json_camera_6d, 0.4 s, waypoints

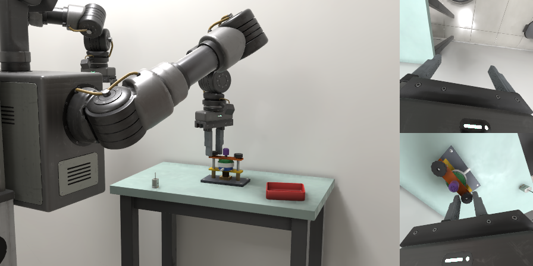R 41 53 1469, 0 99 16, -75 10 -65, 29. L -330 -95 1636, -1 99 16, -87 -8 48, 110. Base. Camera 379, 1 -99 -16
{"right": {"position": [0.041, 0.053, 1.469], "rotation": [0.656, 0.123, -0.744, -0.754, 0.104, -0.648], "gripper": 0.029}, "left": {"position": [-0.330, -0.095, 1.636], "rotation": [-0.484, 0.138, -0.864, -0.875, -0.083, 0.477], "gripper": 0.110}, "base": [0.000, 0.000, 0.000]}

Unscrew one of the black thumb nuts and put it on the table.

{"right": {"position": [0.042, 0.052, 1.468], "rotation": [-0.146, 0.156, -0.977, -0.989, -0.026, 0.143], "gripper": 0.029}, "left": {"position": [-0.331, -0.095, 1.636], "rotation": [-0.484, 0.138, -0.864, -0.875, -0.083, 0.477], "gripper": 0.110}, "base": [0.000, 0.000, 0.000]}
